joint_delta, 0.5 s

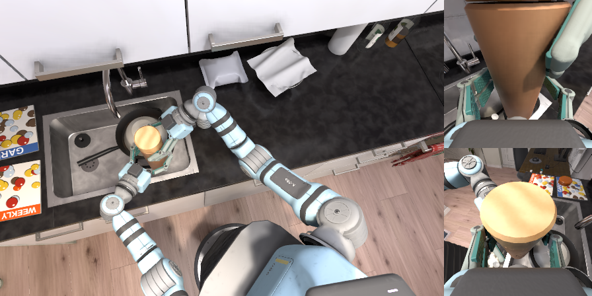R joints 48 10 75 -120 95 127, 558 -105 273, 30 77 -57, 93 -37 -1, 72. L joints 49 -14 41 58 -68 -81, 559 -114 201, 22 -91 -35, -97 -23 -1, 96. Torso joints 502. Camera 260 3 1052, 15 -30 -94, -78 -62 7

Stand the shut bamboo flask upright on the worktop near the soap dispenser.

R500499505499501503490 L482510548496475522510
